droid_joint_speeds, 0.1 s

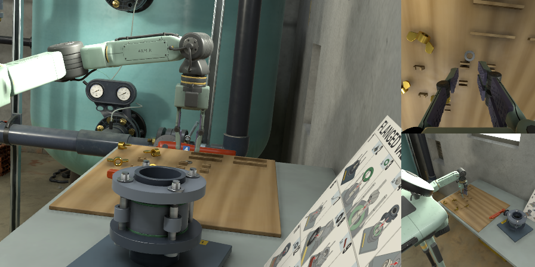R joints -78 99 79 93 -100 -101 68, 680 270 68, 0 0 -100, 100 8 0, 35. Torso joints 582. Base. Camera 827 -1082 376, -9 98 -20, 99 10 8

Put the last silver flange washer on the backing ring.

[-0.06, -0.11, 0.05, -0.04, 0.09, 0.08, 0.28, 0.71, -0.002, 0.000, 0.000, 0.00]
